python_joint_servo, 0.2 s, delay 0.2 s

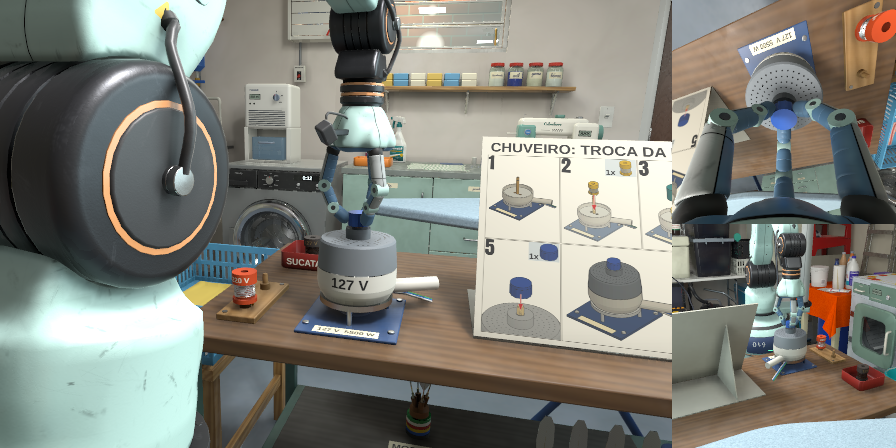R joints -11 5 116 -3 49 -50, 380 70 955, 1 0 -100, 46 89 0, 23, tips 0 -20 146, 17 10 146, -17 10 146. Torso joints 208. Base. Camera -176 -263 1079, 81 54 -21, 56 -83 2
arm.servo_j([-0.184, 0.088, 2.019, -0.049, 0.852, -0.875])
arm.gripper.move(0.023)
arm.move_thumb(0.000, -0.020, 0.146)
arm.move_index(0.017, 0.010, 0.146)
arm.move_middle(-0.017, 0.010, 0.146)
torso.move(0.208)
base.move(0.000, 0.000, 0.000)

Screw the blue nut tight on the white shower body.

arm.servo_j([-0.184, 0.090, 2.016, -0.049, 0.855, 0.019])
arm.gripper.move(0.009)
arm.move_thumb(0.000, -0.004, 0.139)
arm.move_index(-0.002, -0.001, 0.135)
arm.move_middle(0.003, -0.002, 0.135)
